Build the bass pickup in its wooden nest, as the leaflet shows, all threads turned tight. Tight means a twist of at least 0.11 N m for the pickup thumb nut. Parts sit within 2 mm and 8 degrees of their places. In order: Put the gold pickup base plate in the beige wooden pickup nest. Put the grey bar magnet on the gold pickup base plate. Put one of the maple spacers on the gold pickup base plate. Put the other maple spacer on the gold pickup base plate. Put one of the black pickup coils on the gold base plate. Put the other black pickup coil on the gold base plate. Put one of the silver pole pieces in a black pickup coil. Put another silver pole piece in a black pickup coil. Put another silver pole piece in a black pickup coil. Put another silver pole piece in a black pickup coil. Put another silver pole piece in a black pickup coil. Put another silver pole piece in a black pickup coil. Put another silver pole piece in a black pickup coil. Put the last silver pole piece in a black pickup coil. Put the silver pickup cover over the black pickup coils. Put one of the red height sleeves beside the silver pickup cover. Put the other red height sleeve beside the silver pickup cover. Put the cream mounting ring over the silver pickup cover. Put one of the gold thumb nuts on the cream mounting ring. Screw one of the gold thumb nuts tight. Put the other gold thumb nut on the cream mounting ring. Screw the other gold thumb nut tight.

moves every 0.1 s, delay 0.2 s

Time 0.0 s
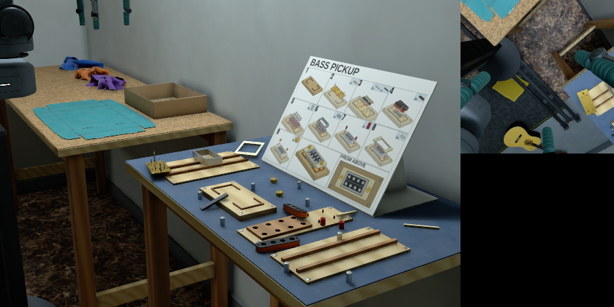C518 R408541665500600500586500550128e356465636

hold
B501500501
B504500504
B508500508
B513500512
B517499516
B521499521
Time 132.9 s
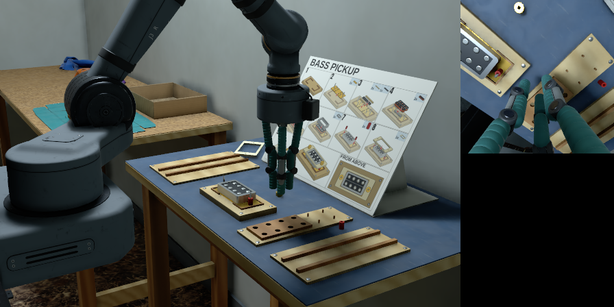C518 R524606523500600501590500543021e478496506

R546501478500492499500
R539503481500493499500
R528509487500495499500
R517513493500497499500
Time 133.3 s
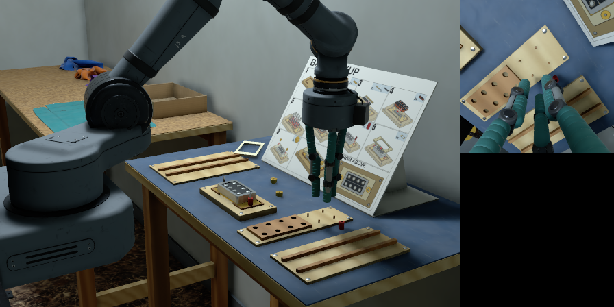C518 R544606514499600500584500555021e494501501

R507513497
R501510500
hold
hold
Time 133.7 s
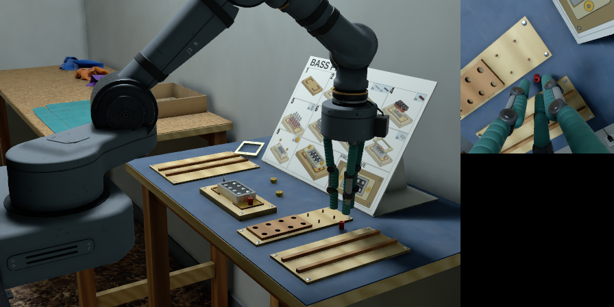C518 R550612511499600500581500558021e502506499

hold
R500507500
R500515500
R500516501
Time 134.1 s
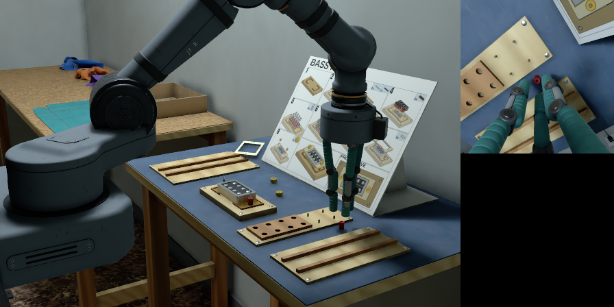C518 R550612511500600500581500558021e502506499

R500512501
R500506500
hold
hold
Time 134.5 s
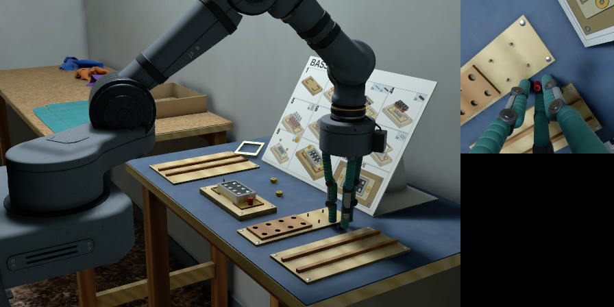C518 R550619511500600500581500558021e504509500

R500500500500500500479
hold
hold
hold
hold
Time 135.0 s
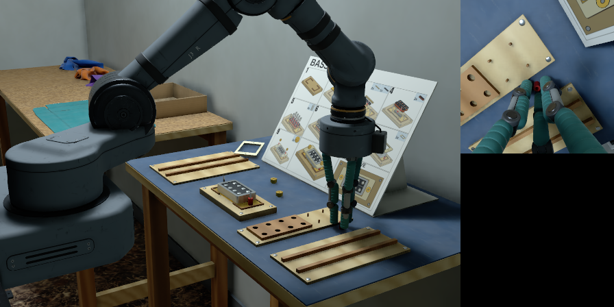C518 R550619511500600500581500558012e504509500

hold
hold
hold
R500499500
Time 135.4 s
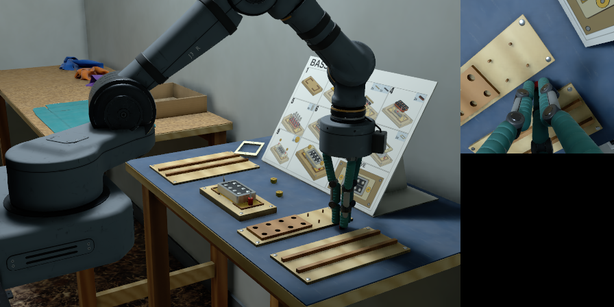C518 R550619511500600500581500558008e504509500

R500492500
R499483500
R497472502
R491465506
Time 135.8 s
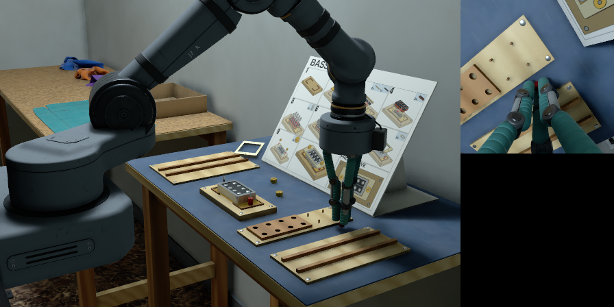C518 R550616511500600500581500558008e504509500

R479473516
R467487525
R462496530
R461499531
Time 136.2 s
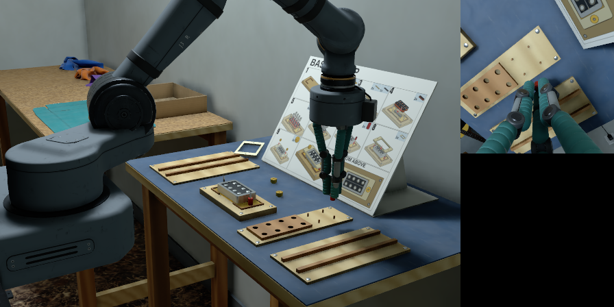C518 R544604516500600501581499558008e496502500

R461500531
R461500531
R460500531
R461500531
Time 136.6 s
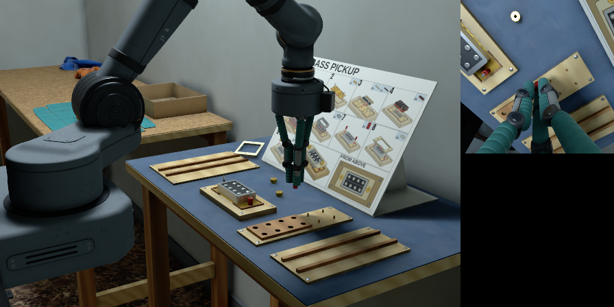C518 R527604529500600500582500558008e483498507

R461500531
R461500531
R462500530
R463500529
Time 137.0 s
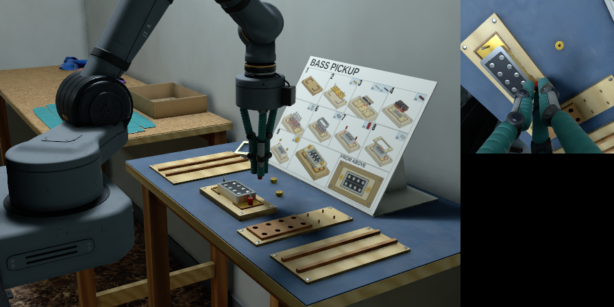C518 R511604541500600500582500558008e471496514

R468501525
R476502519
R487506511
R495509504
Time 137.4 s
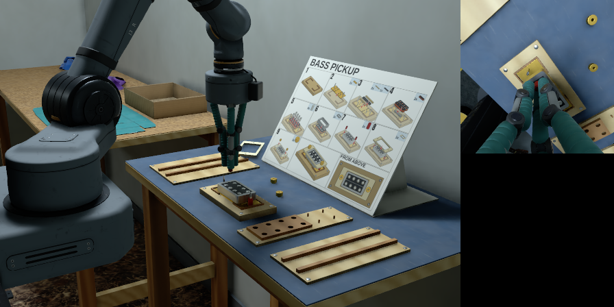C518 R494604555500600500581500558008e462496520

R499507500
hold
hold
hold
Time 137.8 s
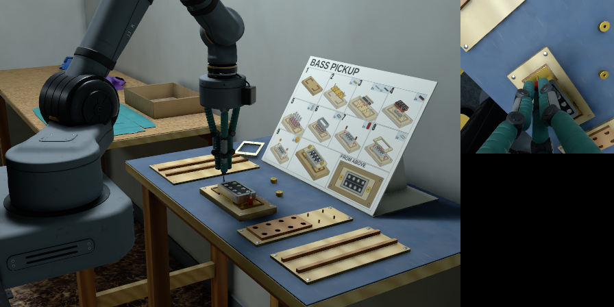C518 R492607557500600500581500558008e460497522

hold
R500502500
R500504500
R500505500e499504503
R501505500
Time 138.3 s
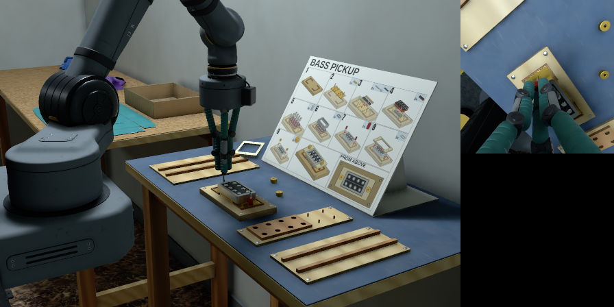C518 R492607557500600500581500558008e460497522

R500505500
R500505500
R500505500
R500505500
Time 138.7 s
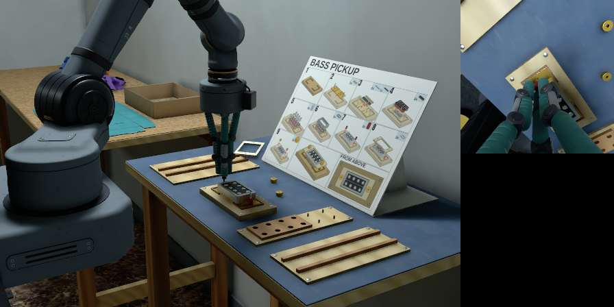C518 R492609557500600500582500558008e461498523

R500506500
R500500501
hold
hold
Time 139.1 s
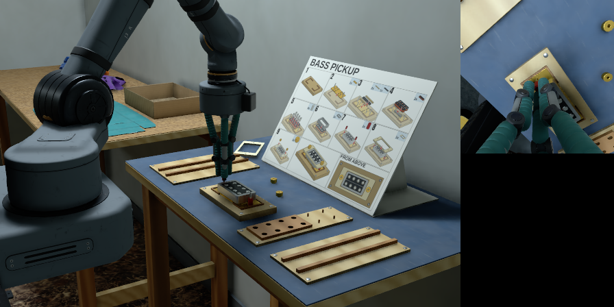C518 R492610556500600500581500558008e461499524

hold
hold
hold
R500501500500500500510
R500501500500500500508
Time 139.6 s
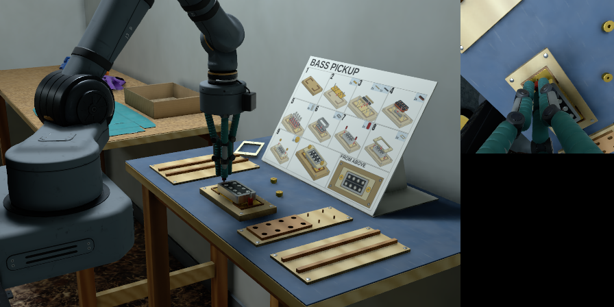C518 R492610557500600500581500558008e461499524

hold
R500500500
hold
R500495500
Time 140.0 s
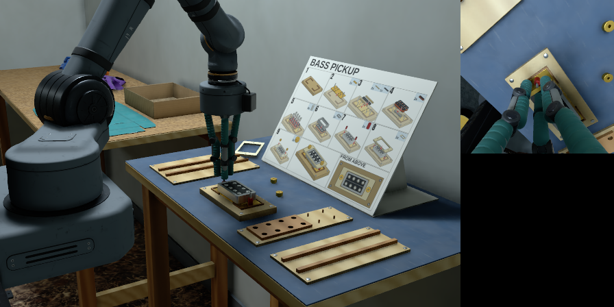C518 R492610557500600500581500558016e461499524

R500489500
R500488500
R500490500
R500494500
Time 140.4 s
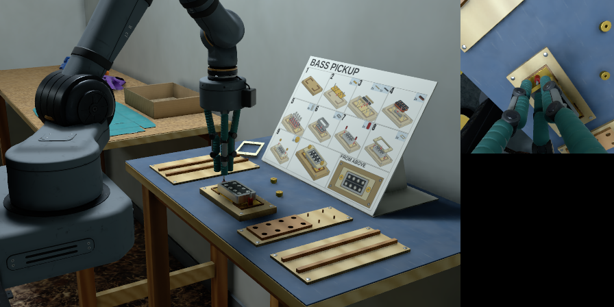C518 R492607557500600500582500558016e460498523

hold
hold
R500500500
B500504500
B500513500
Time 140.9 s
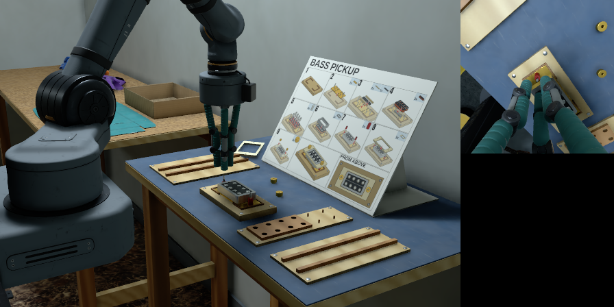C518 R492605557500600500581500558016e459497522

B500525500
B499536499
B499545499
B500553499
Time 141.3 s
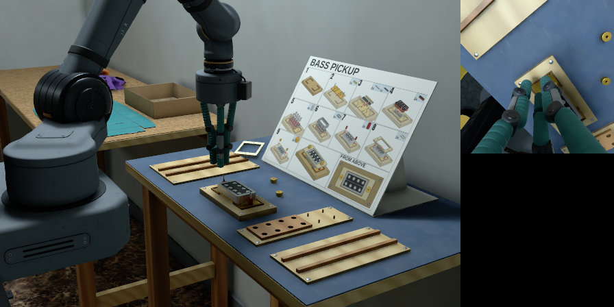C518 R490605561500600500581500558016e457497527

B499559499
B498563499
B499566499
B499566499
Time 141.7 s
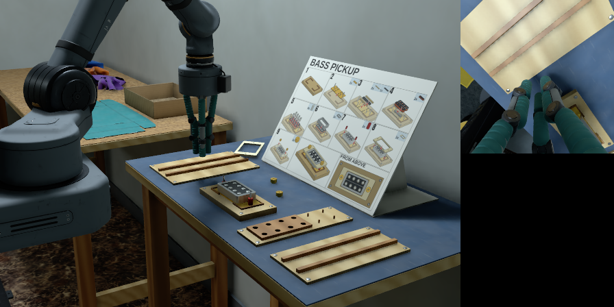C518 R477605584500600500582500558016e446497546

B499563499
B499560499
B499555499
B499548499
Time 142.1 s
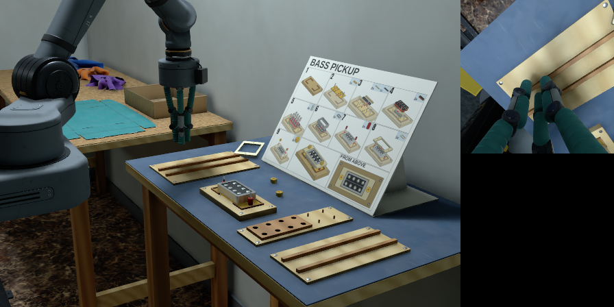C518 R465605606500600500582500557016e432497571

B499540499
B499529499
B499519500
hold
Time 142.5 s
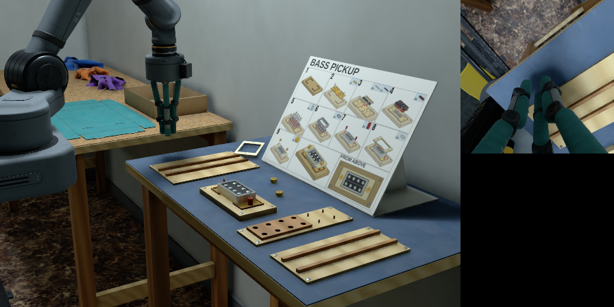C518 R454605625500600500582500557016e421497590

hold
hold
hold
R499500501
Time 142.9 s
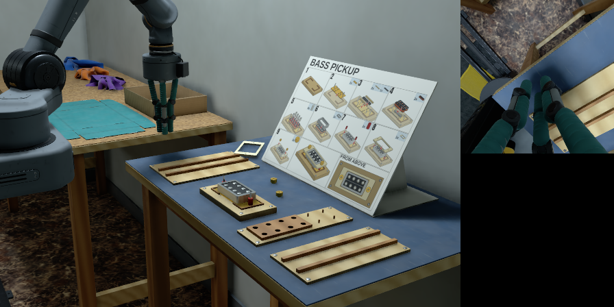C518 R452605628500600500582500557016e419497594

hold
hold
R505495501500502500540
R511492502500505500540
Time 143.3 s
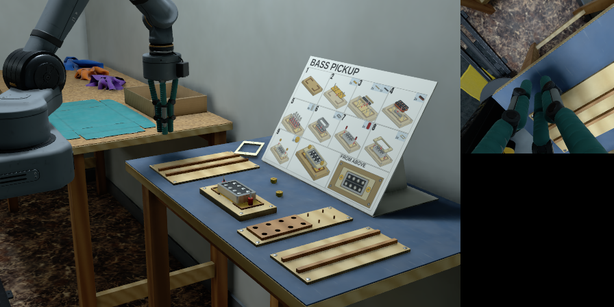C518 R452605628500600500582500557016e419497594

R523496504500510501540
R533501506499515501540
R540504508499517501540
R542504509500518501540
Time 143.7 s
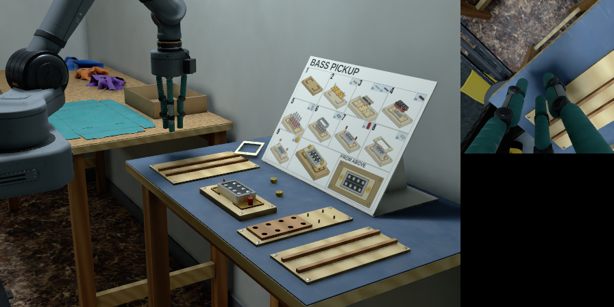C518 R457603629499600500586501550028e422498594

R542504508500518501540
R541504508500518500540
R541504509500519500538
R541504509500519500500
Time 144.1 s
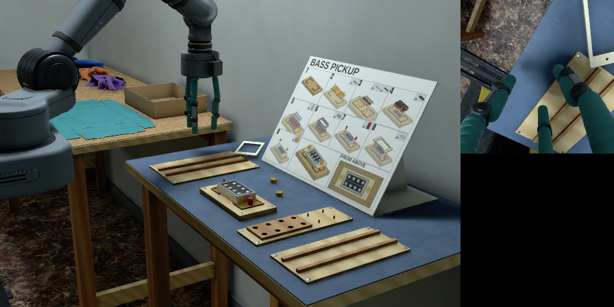C518 R477605633497600499598504522068e437506598

R542504508499518500500
R541503508500517500500
R536503508500515500500
R529503507500512500500
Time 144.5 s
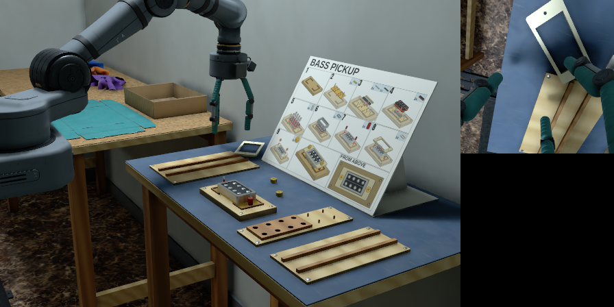C518 R495606637495600497600505494102e453518601

R518505505501508499500
R509507503501504499500
R503504502
hold
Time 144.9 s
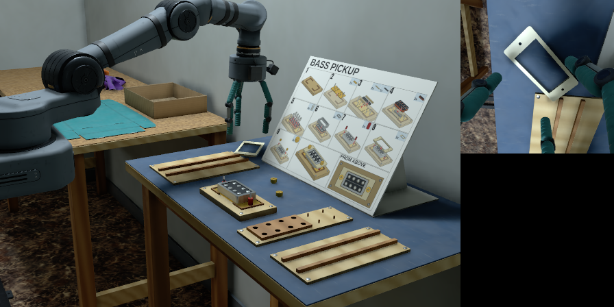C518 R506609639494600498597505477102e465532602

hold
hold
R500507500
R500516500
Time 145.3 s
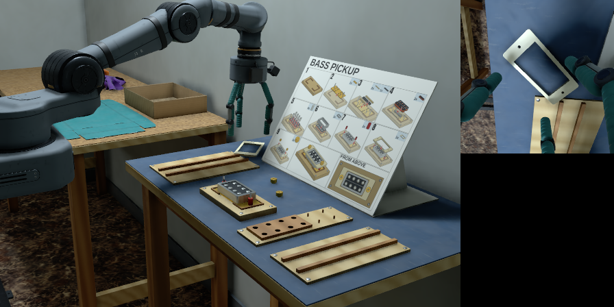C518 R506609639495600498597505477102e465533602

R500520501
R501520501
R500517500500500499500
R500512500
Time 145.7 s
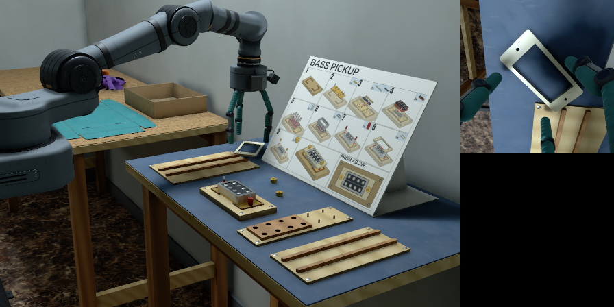C518 R506616639495600498597505477102e465535603

hold
R500502500
hold
R500500500500500500483
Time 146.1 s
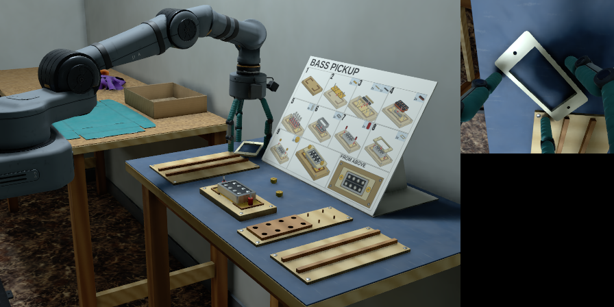C518 R506620639495600498597504477102e465537603

hold
hold
hold
hold
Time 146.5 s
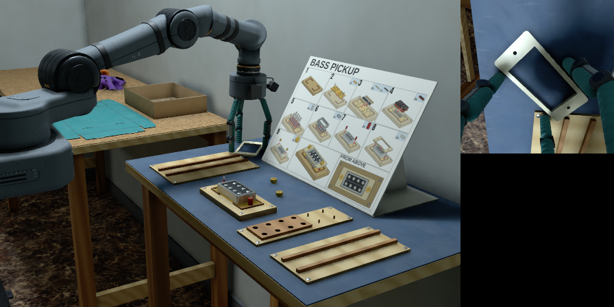C518 R506620639495600498597504477095e465537603

hold
R500499500500500500497
R500492500
R500483499
R498470496500499500500
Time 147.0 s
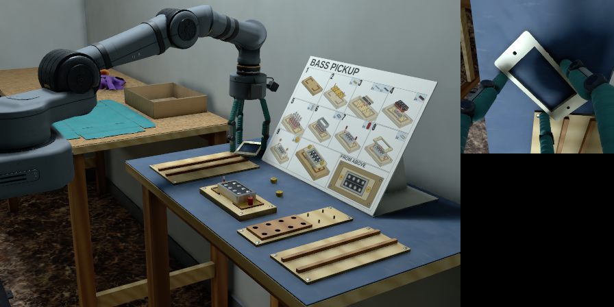C518 R506620639495600498597504477087e465537603

R496464490500498500500
R489473477500495500500
R482488464500492500500
R480496456501490500500
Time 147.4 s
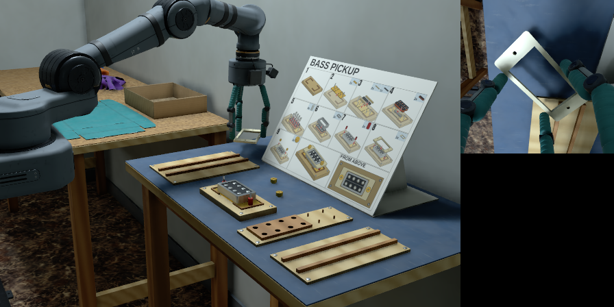C518 R506609637496600498598504479087e463529601

R484499452500489500500
R490501449499489500500
R495501449500489500500e491483475
R498501449500489501500
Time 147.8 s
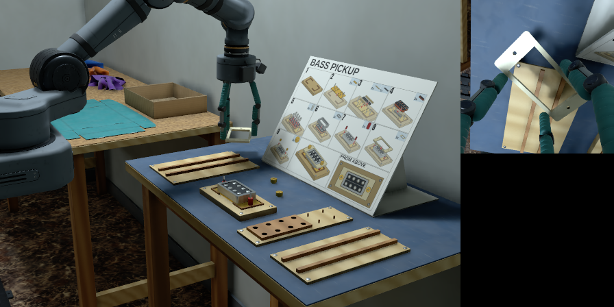C518 R498606619497600500600503493087e453511591

R499501449499489501500
R500501448499489500500
R500500448500489500500
R500500449500489500500
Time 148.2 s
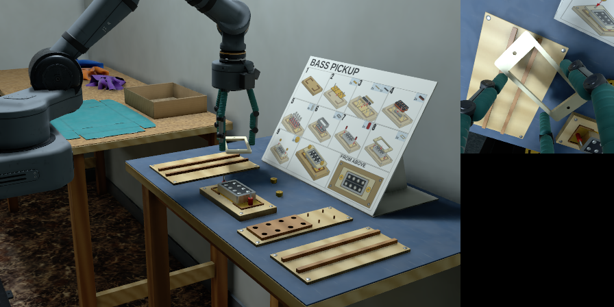C518 R497606597498600500599502510087e450504580

R500501450500489500500
R500501450499489500500
R500500449499489500500
R500500450500489500500
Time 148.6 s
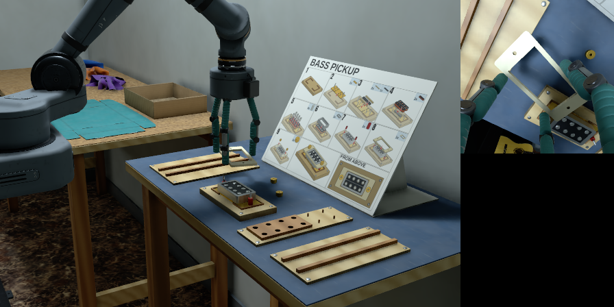C518 R497606574499600501596501527087e449499568

R500501452500490500500
R500501459500491500500
R500502467500492499500
R500506481
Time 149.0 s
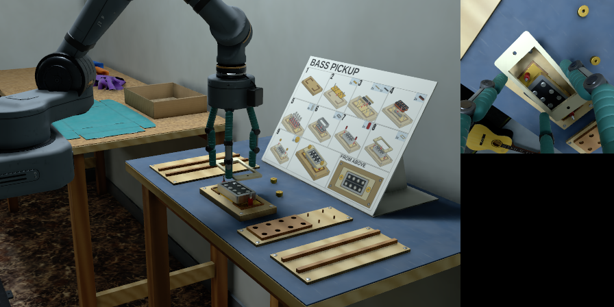C518 R497606555499600501591500541087e450497556

R500509493499499500500
R500507499
R500503500
hold
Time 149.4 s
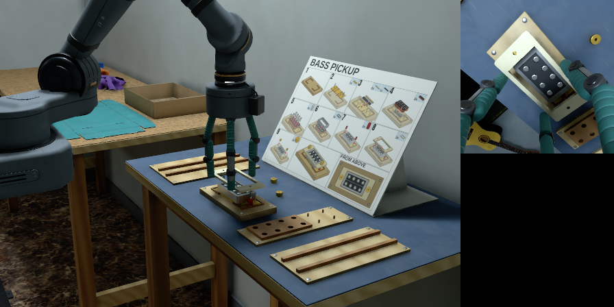C518 R497608543500600501587499549087e452497551

hold
hold
R500502501
R500504501500499500500
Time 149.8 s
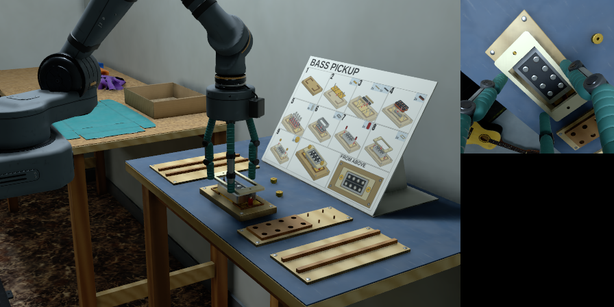C518 R496610543500600500587500549087e453498551

R500505500
R500505500
R500506500
R500505500
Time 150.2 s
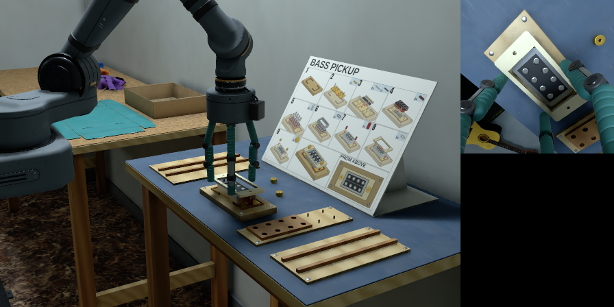C518 R497611543500600500587500550087e453498551

R500504500
R500504500
R500504500
hold
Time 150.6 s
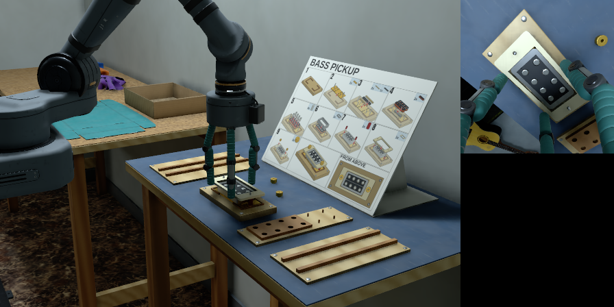C518 R496613543500600501587500550087e454499551

hold
hold
hold
R500500500
R500500500499501500500
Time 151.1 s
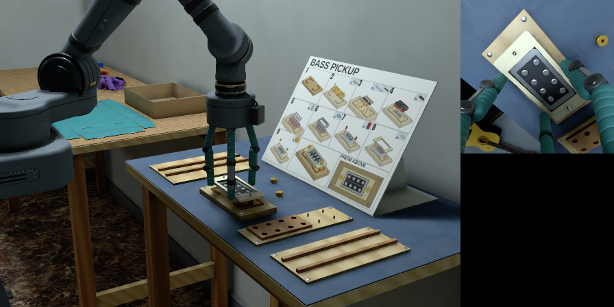C518 R496613543500600501587500550087e454499550

hold
R500501500
R500501500499500499500
R500502500499500498500
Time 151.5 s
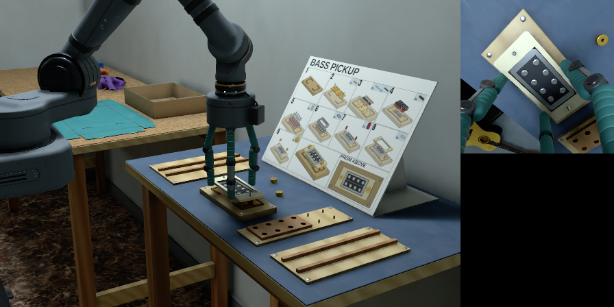C518 R496613543500600501587500549087e454499551

R500502500499500499500
R500502500499500499500
R500501500
hold
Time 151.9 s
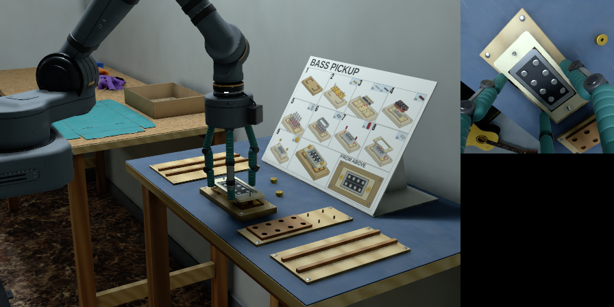C518 R496614543502600499587499549087e453499551

hold
hold
R500501500500500500508
hold
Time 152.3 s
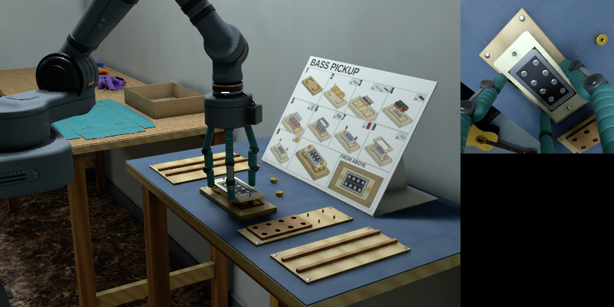C518 R496614543502600499587498549087e453499552

hold
hold
R500499500
R500492500
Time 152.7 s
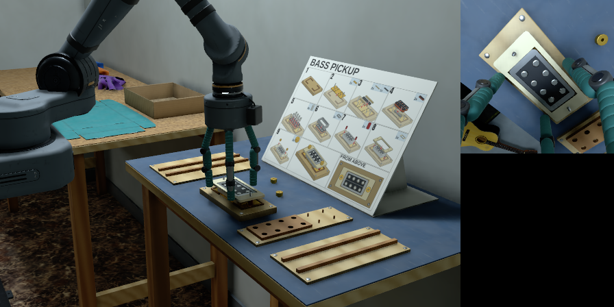C518 R496614543502600499587498549095e453499552

R501484500500498500460
R504483501500489501460
R508486503499479501460
R511492504499472501460
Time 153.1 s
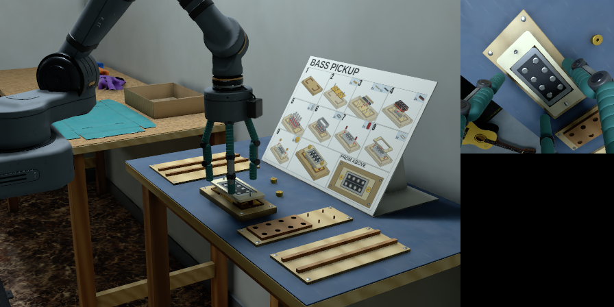C518 R497611543503600499587498550093e451497552

R512497505500469501460
R512500504500468501460e508506501
R512500504500468501466e508506501
R512500505500467501500
